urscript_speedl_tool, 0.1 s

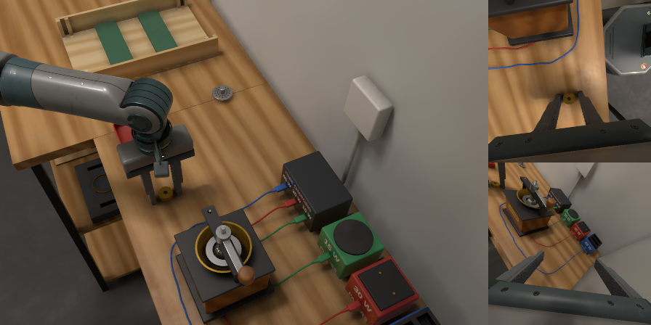R 41 667 104, 55 63 54, 84 -42 -36, 128. L -143 817 523, 0 100 0, -91 0 -43, 43. Camera 831, 2 80 59, 100 -2 0

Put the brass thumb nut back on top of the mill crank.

speedl(in_tool([0.000, 0.000, 0.000, 0.00, 0.00, 0.00]), a=5) # right
rq_move(0) # right
speedl(in_tool([-0.001, -0.001, -0.009, 0.00, 0.00, 0.00]), a=5) # left
rq_move(248) # left
